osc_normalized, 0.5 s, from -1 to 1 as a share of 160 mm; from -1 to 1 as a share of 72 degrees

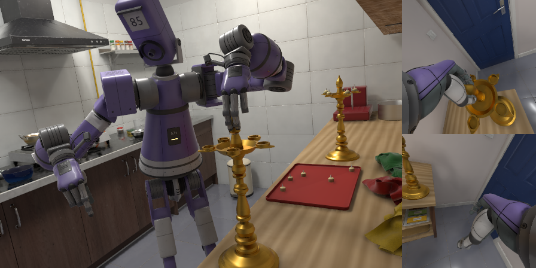R 381 -331 193, 0 26 -97, 100 0 0, 52, tips 15 1 125, 15 93 126, 6 43 74, -10 40 66. L 556 41 377, 0 1 -100, -86 51 1, 24, tips 15 -26 124, 24 -66 126, 6 -64 125, -10 -40 63. Base. Camera 1231 -257 505, -94 29 -19, 32 94 -12

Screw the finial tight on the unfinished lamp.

[0.000, 0.000, 0.000, 0.000, 0.000, 0.000, -0.09, 0.000, 0.000, 0.000, 0.000, 0.000, 0.000, 0.000, 0.000, 0.000, 0.000, 0.000, 0.000, -0.006, 0.000, 0.004, -0.001, 0.004, -0.787, 0.83, -0.003, -0.024, -0.006, 0.000, 0.010, -0.001, 0.002, 0.021, -0.008, 0.000, -0.007, -0.026, 0.000, 0.000, 0.000]
